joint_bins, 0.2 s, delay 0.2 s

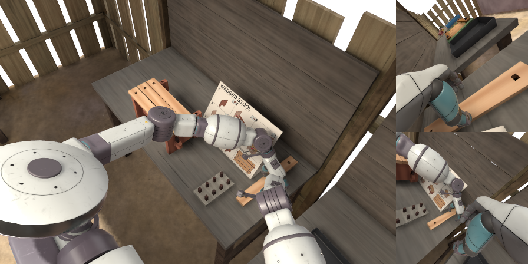R joints 102 65 -89 126 64 -60 43, 612 -193 303, 0 0 -100, 91 42 0, 55, tips 22 20 153, 30 95 154, 6 95 155. L joints 84 14 -87 55 103 -49 -64, 828 -88 39, 14 0 -99, -1 100 0, 69, tips 21 -13 153, 30 -102 155, 6 -102 154. Torso joints 530. Base. Camera 123 -415 1323, 38 48 -79, 79 -62 0

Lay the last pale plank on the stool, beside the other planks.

128 128 128 128 128 128 128 117 128 128 128 128 128 128 128 128 128 129 127 124 127 132 130 126 145 128 128 128 128 128 128 128 128 128 128 128 128 128
